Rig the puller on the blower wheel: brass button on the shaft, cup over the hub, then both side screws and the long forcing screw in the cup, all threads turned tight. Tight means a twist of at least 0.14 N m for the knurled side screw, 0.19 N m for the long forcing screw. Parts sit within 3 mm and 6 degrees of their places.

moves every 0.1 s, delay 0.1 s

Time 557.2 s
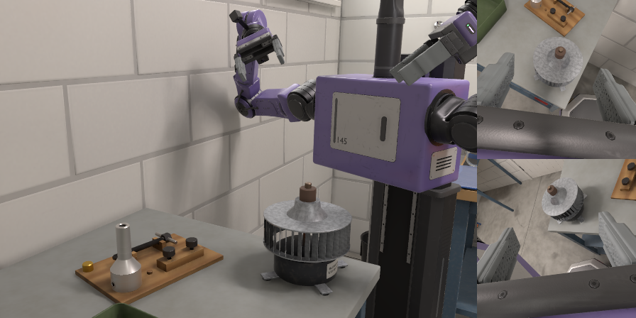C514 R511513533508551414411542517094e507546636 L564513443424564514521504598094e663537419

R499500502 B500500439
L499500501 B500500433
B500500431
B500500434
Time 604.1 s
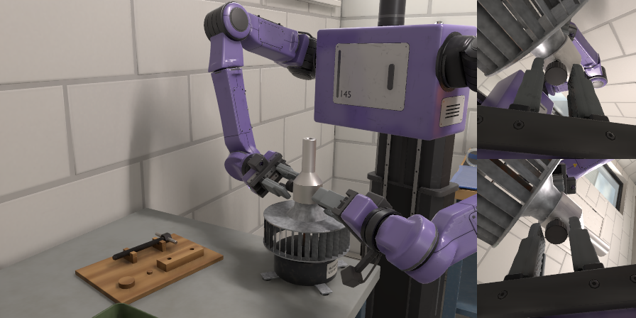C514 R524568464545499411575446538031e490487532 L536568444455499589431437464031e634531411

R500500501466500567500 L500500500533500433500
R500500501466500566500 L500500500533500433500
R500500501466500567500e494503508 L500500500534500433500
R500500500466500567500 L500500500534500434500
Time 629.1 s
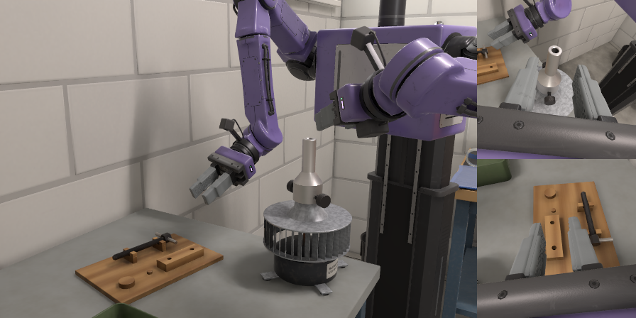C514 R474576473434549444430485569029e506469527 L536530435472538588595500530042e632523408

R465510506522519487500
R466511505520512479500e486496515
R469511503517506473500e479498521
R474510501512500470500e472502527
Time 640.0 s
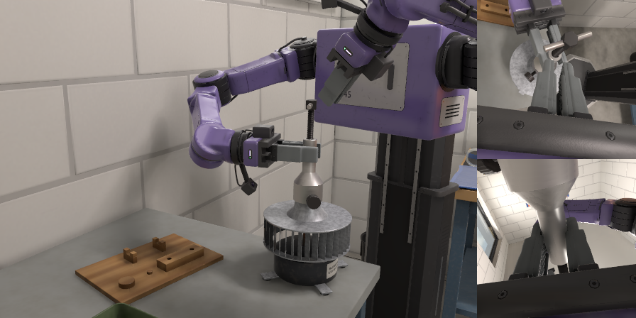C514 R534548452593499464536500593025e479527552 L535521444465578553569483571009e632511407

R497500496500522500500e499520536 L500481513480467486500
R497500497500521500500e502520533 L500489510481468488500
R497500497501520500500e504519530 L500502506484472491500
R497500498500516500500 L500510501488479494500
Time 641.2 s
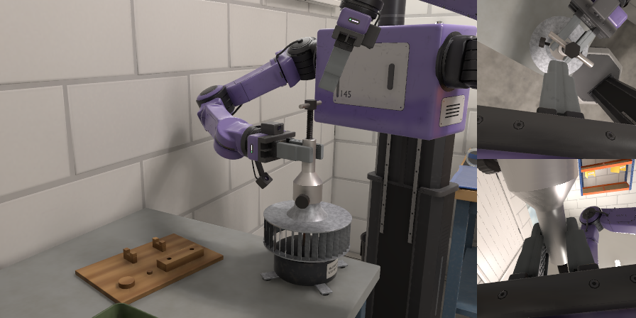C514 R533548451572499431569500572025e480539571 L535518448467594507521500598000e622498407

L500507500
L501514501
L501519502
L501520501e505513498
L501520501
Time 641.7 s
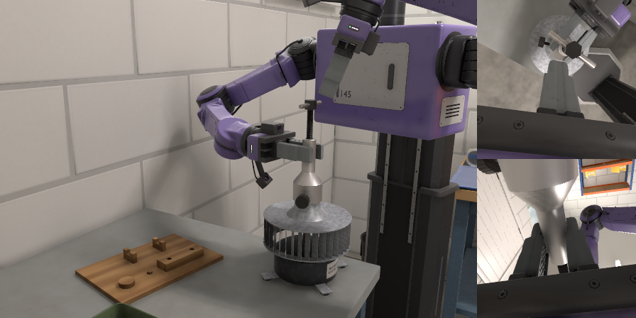C514 R533548451572499431569500572025e480539571 L536522448467594507521500598000e622500407

L499518500
L495512497
L489506495
L476502495
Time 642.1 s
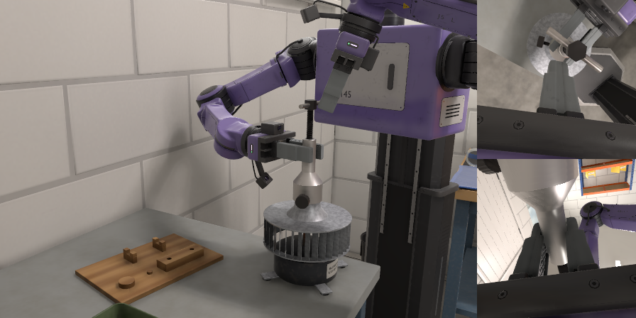C514 R533548451572500431569500572025e480539571 L535528448467594507522500598000e623503406

L464501499
L461501511500500501500
L467501525
R500500500 L484500535
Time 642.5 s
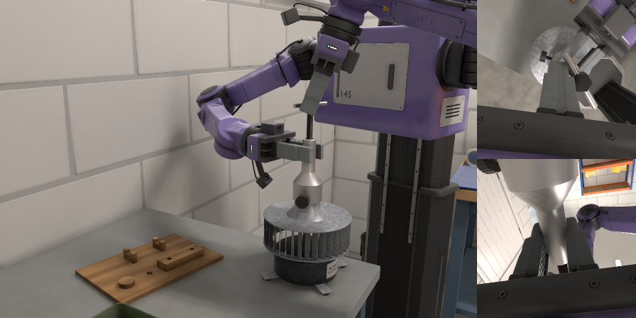C514 R533548451572499430570499572025e480539571 L526528448467594507522500598000e614503407

L502500538
L522500532
L537500520e517505496
L543500502
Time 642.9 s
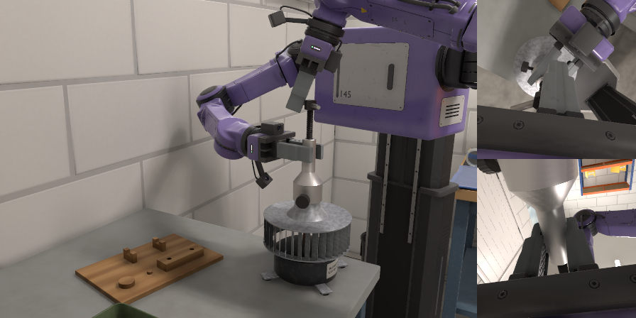C514 R533548451572499431569500572025e480539571 L524528460467594507522500598000e607502409

L542501486
L530501471
L514501462
L493500462
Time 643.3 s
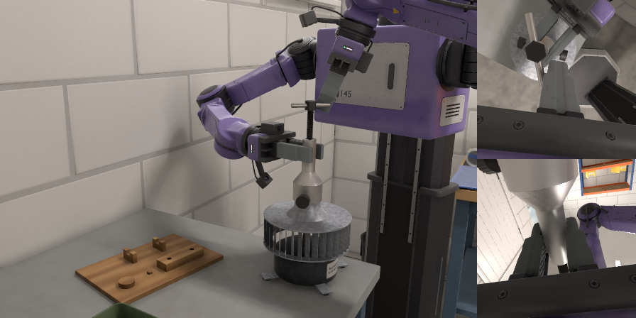C514 R533548451572500430570500572024e480539571 L537529458466594507521500598000e620504407

L475501469
L461501484500500499500
L455500501
L461500518
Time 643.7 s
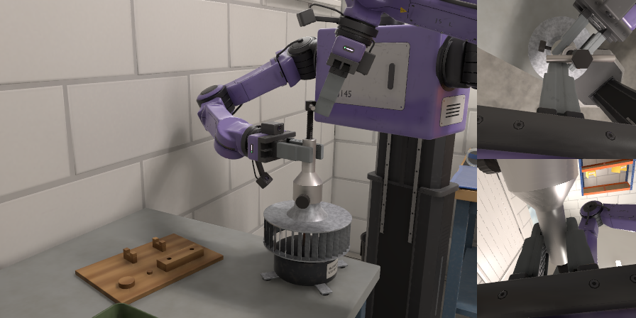C514 R533548451572500430570499572024e480539571 L532529447467594508522499598000e621504406

L472500532e460498507
L492500538e472501506
L511500537
L529500527
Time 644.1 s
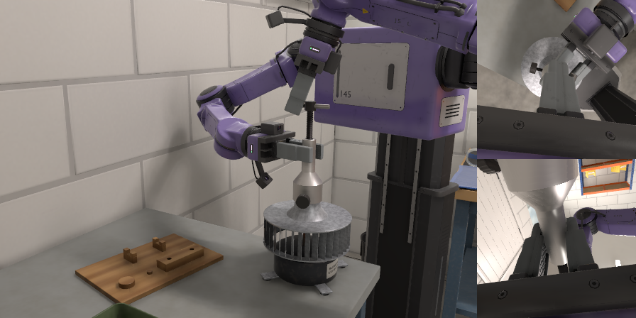C514 R533548451572499430570500572024e480540571 L521529455467594507522500598000e607503408

L541501513
L544501494
L539501478
L523501466
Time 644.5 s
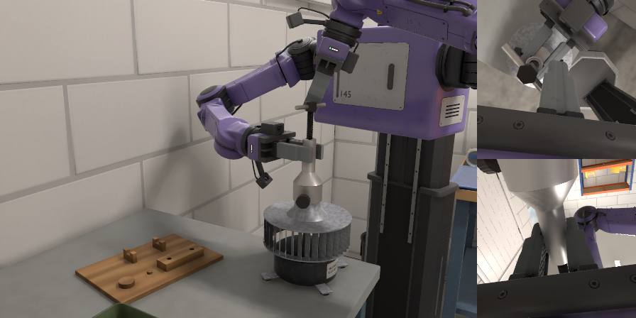C514 R533548451572499431570500572024e480539571 L532529461466594507521500598000e613504407

L505500461
L483501465
L468501475
L458501492e464501502
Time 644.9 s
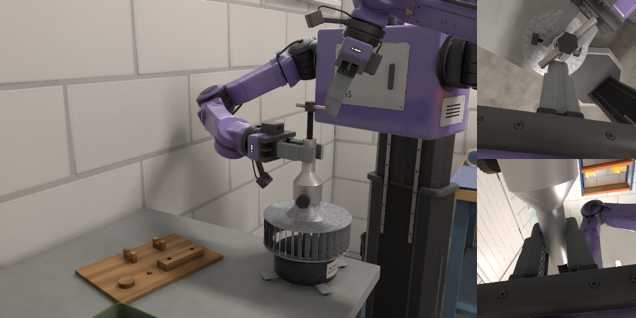C514 R533548451572500430570500572024e480539571 L537529450467594508522500598000e624504406

L456500508
L465500525
L480500535
L501500538
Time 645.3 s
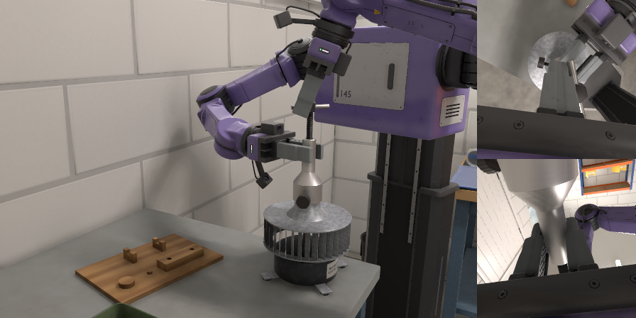C514 R533548451572499430570499572024e480539571 L523529450467594508522499598000e611504408

L519500534
R500500499 L535500521
L543501506
L542501487
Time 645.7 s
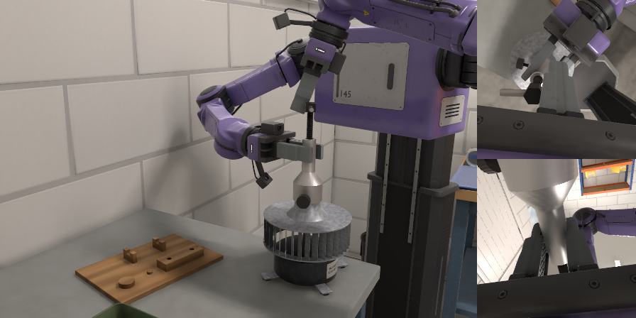C514 R533548451572499431569500572024e480539571 L526529461467594507522500598000e608503408

L533501472
L515501463
L496500461e518505499
L476501469
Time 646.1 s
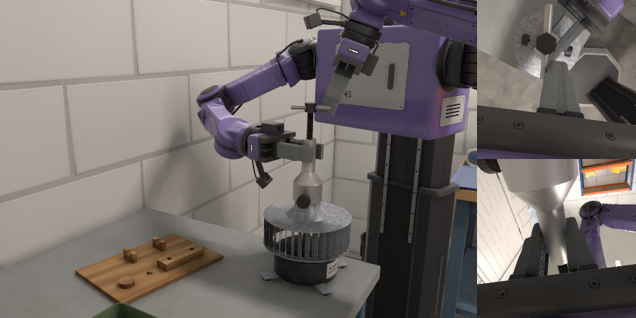C514 R533548451572500430570500572024e480539571 L538530455466594508522500598000e623505406

L463500481
L457501499
L459500516
L471500530
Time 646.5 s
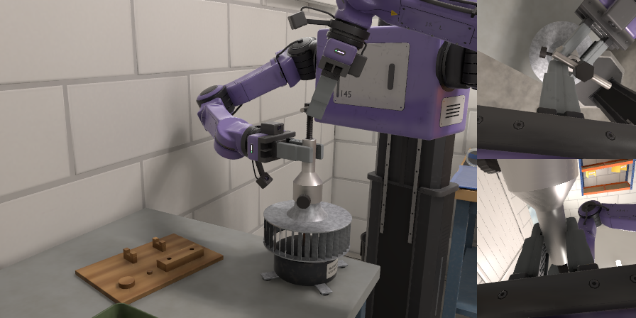C514 R533548451572499430570499572024e480539571 L528530447467594508522499598000e617505407

L488500538
L509500537
L527500530
L540500514
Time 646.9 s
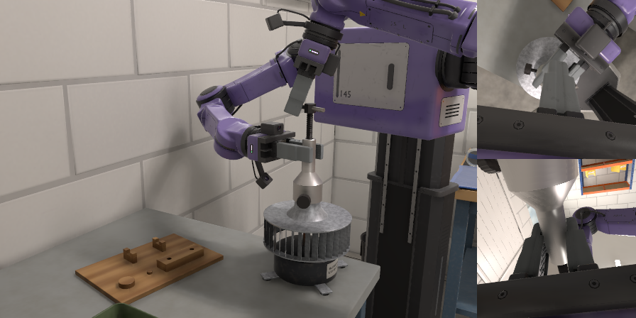C514 R533548451572499431569500572024e480540571 L522530458467594507522500598000e606504409

L544501497e538507493
L538501480
L526501467
L507501462
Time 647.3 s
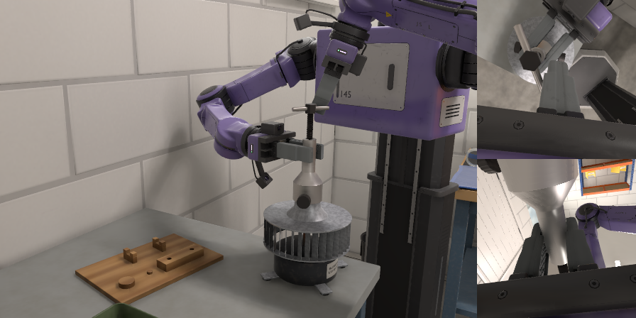C514 R533548451572500430570500572024e480539571 L535530459466594507521500598000e617505407

L488501463
L469501474
L458500488
L457500507
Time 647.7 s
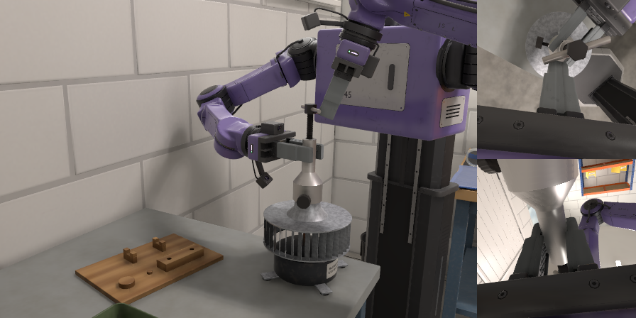C514 R533548451572500430570499572024e480539571 L534530448467594508522499598000e623506406

L463500523
L479500535e463499507
L496501539e476501505
L518500534e495503501
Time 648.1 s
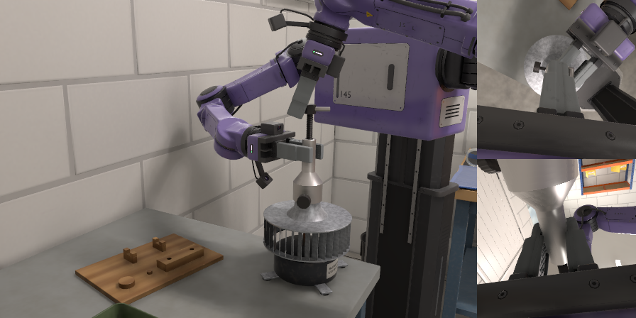C514 R533548451572499431569499572024e480540571 L522530453467594508522500598000e608504408

L533501524
L543501506
L543501489
L534501473
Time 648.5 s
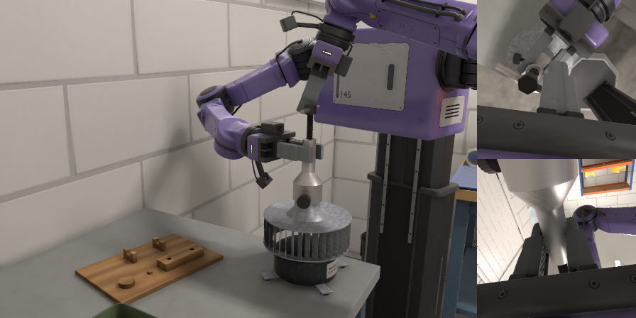C514 R533548451572500431569500572024e480539571 L530530462466594507522500598000e610505408

L519500464
L497500464
L480500470
L479501481
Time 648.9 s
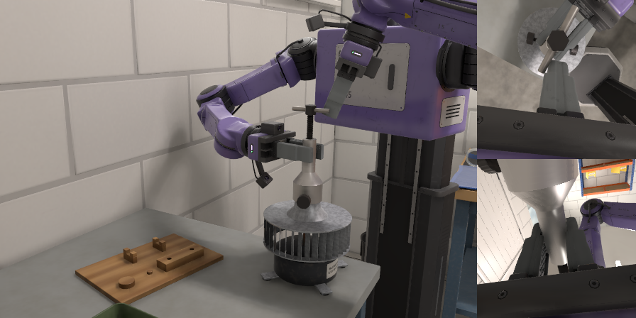C514 R533548451572500430570500572024e480539571 L538531452466594508522500598000e624506406

hold
hold
hold
hold
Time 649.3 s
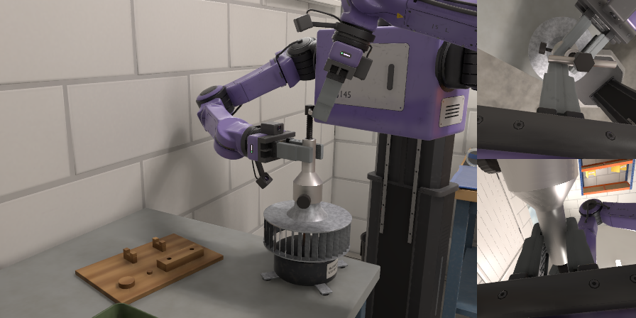C514 R533548451572499430570499572024e480540571 L533531447467594508522500598000e622506406

hold
L498500499
L496500499
L494500499
L492500499
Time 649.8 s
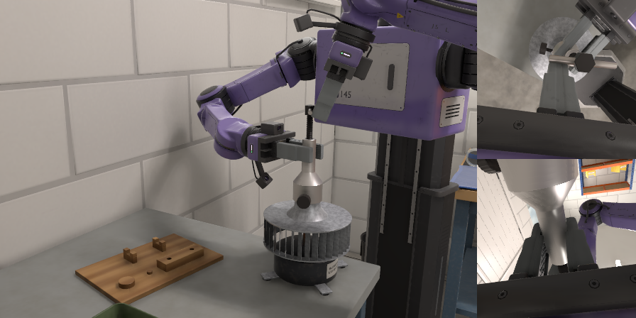C514 R533548451572499430570499572024e480540571 L532531447467594508522500598000e621506406

L491500499
L491499500
L491499500
L490499501
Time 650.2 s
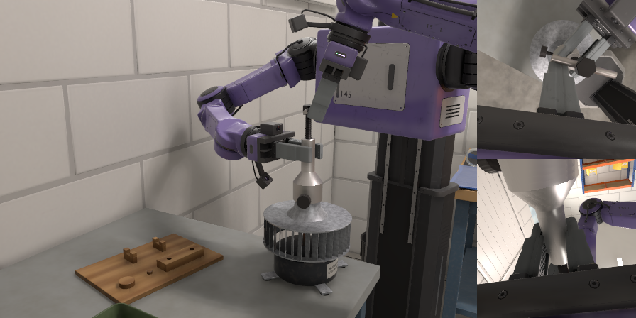C514 R533547451571498430570498571024e480540572 L530531447468594508522499598000e619506406

L490499501
L490499501
L490499502e490504501
L489499502
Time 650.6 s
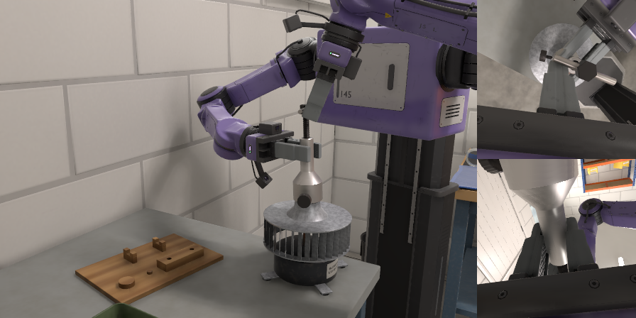C514 R532547451571498430570498571024e480540572 L528531447468594508522500598000e617505407

L489499503
R499500500500500500500 L499500499500500500500
hold
hold
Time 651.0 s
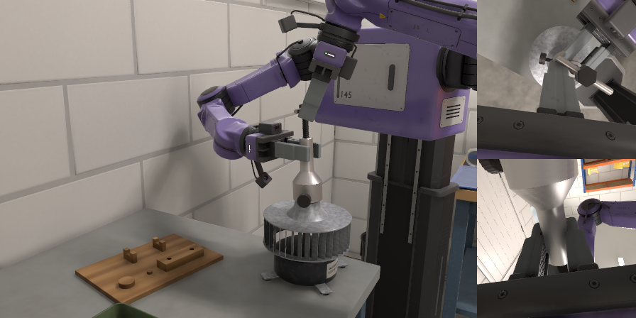C514 R532547451571498429571498571024e480540573 L527531448468595507522500598000e615506407

L501500501
hold
hold
L502495499
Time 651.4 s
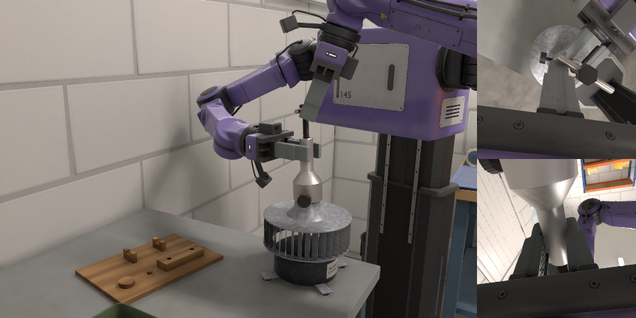C514 R532547451571498430570498571024e480540572 L527531447468595507522500598000e615506407

L505487498500500500510
L506474498500500500508
L506462498500500500531
L507451498
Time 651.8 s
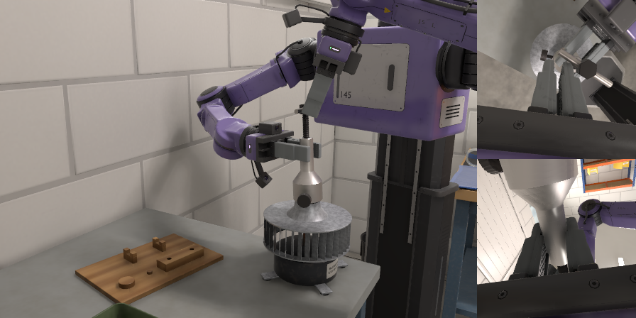C514 R532547451571498430570498571024e480540573 L529528447468594507522500598006e616504407

L510446498500500500523
R500501499500501502500 L511448497
R501501499501502503500e500499501 L511456498
R502501498502505505500 L507472498
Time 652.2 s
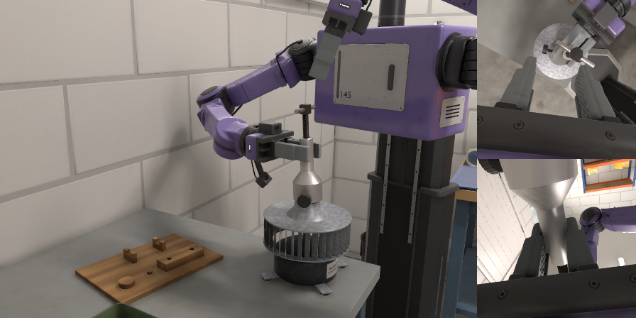C514 R532547451571499430570497571024e480540572 L532510446468594507522500598047e616496408

R501501497502508505500e501502506
R500501498501511503500 L500496500
R499500498500512501500
R498500498500512500500
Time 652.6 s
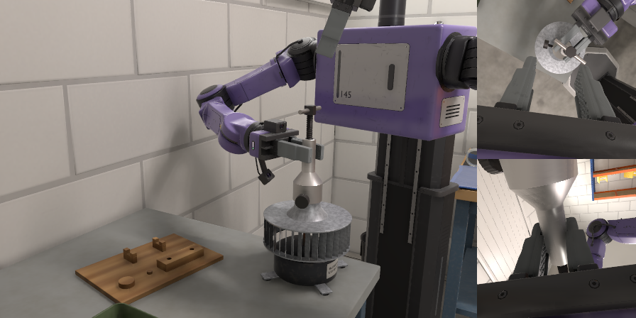C514 R533548450565504424576500565024e480540574 L534503446468594507522500598047e617492408

R498500498500510500500e502504507
R499500499500507500500
R499500499
hold
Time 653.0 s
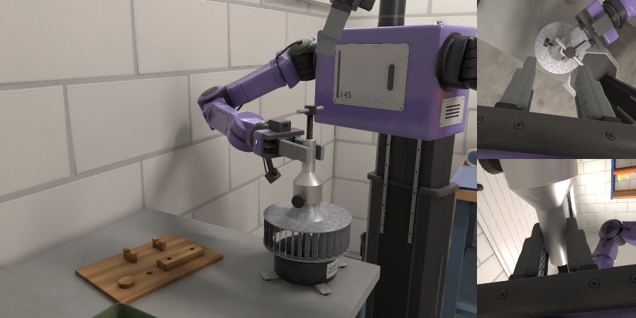C514 R532548450555504417583500555024e480541577 L534503446468594507522500598047e616492409

hold
hold
R500500499499500500540
R500500499499500500540
R500500499500500500540
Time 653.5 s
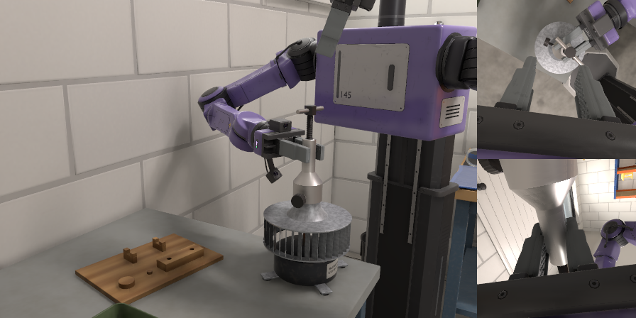C514 R532548450554504416584500554024e480541577 L534503446468594507522500598047e616492409

R500500499500500500540
R500500499500500500540 L500500499
R500500499499500500540
R500500500500500500526
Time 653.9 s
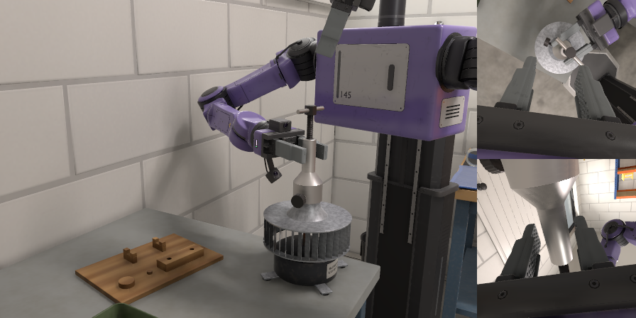C514 R532548450554504416584500554058e480541577 L533503446468594507522500598047e616492409

hold
R498499505500497500500
R495499513500493500500
R489499520500489500500
